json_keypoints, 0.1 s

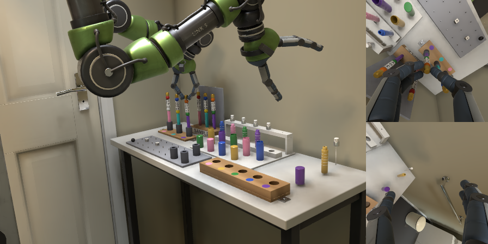R 579 -349 300, 78 -24 -58, 47 -39 79, 126, tips 0 -75 146, 12 74 147, -12 74 147. L 651 225 170, 0 0 -100, -68 73 0, 13, tips 0 15 145, 12 -15 146, -12 -14 146. Base. Camera -174 -952 416, 55 80 -24, 81 -58 -7
{"right": {"points": [484.7, -320.5, 368.7, 544.5, -320.2, 241.6, 612.7, -377.2, 357.5], "thumb": [0.0, -74.9, 145.6], "index": [11.5, 73.7, 146.7], "middle": [-11.5, 73.7, 146.7]}, "left": {"points": [650.8, 225.0, 290.0, 640.1, 236.8, 169.9, 662.3, 213.0, 170.0], "thumb": [0.0, 15.4, 145.4], "index": [11.5, -14.5, 146.5], "middle": [-11.5, -14.1, 146.4]}, "base": [0.0, 0.0, 0.000]}

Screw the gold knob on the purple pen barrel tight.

{"right": {"points": [484.6, -320.3, 368.7, 544.4, -320.1, 241.6, 612.7, -377.0, 357.5], "index": [11.5, 73.6, 146.8], "middle": [-11.5, 73.6, 146.8]}, "left": {"points": [650.6, 225.7, 290.7, 638.3, 236.7, 170.8, 662.5, 214.9, 170.7], "thumb": [0.0, 15.5, 145.3], "index": [11.5, -14.1, 146.7], "middle": [-11.5, -14.2, 146.3]}, "base": [0.0, 0.1, 0.000]}
